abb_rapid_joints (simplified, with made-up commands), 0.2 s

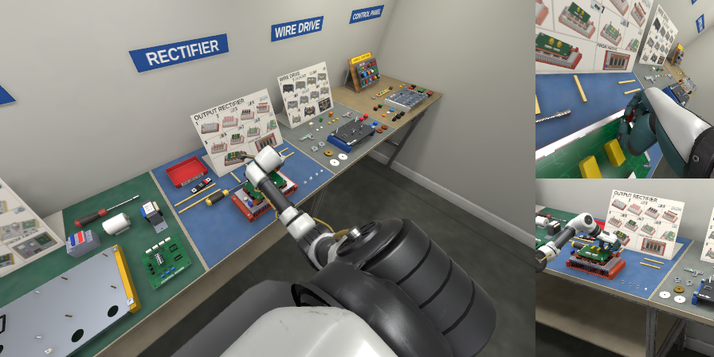R joints 16 19 86 -14 -75 52, 506 -444 80, 6 -7 -100, 61 -79 9, 6, tips 18 32 106, 18 62 108, 6 43 70, -10 41 61, -22 39 55. Torso joints 447. Base. Head -39 48. Camera 53 -53 698, 52 -42 -75, -63 -77 0
MoveAbsJ [15.9,18.6,86.2,-14.4,-75.0,52.0], v10, fine, tool0;
g_MoveTo 5.6;
Set_thumb [18.1,32.2,106.0];
Set_index [18.3,62.3,107.6];
Set_middle [6.3,43.4,69.6];
Set_ring [-9.6,41.2,61.2];
Set_little [-21.6,39.3,55.0];
Set_torso [447.4];
Set_base [0.0,0.0,0.0];
Set_head [-39.3,48.0];

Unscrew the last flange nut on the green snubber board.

MoveAbsJ [16.1,18.4,85.9,-14.8,-75.4,51.9], v10, fine, tool0;
g_MoveTo 6.3;
Set_thumb [18.3,31.8,106.4];
Set_middle [6.3,43.6,69.0];
Set_ring [-9.6,40.2,61.9];
Set_little [-21.4,39.5,55.1];
Set_base [-0.1,-0.1,0.0];
